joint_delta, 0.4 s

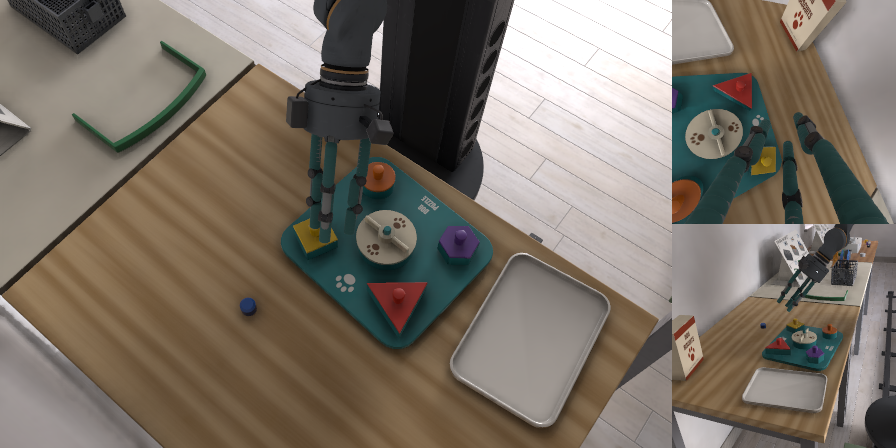R joints 79 -121 56 91 53 -13 59, 561 221 151, 57 32 -76, 70 30 65, 43. Torso joints 845. Camera 894 525 996, -35 -31 -88, -63 78 -2

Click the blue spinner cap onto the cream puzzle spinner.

R308670516520752374469500
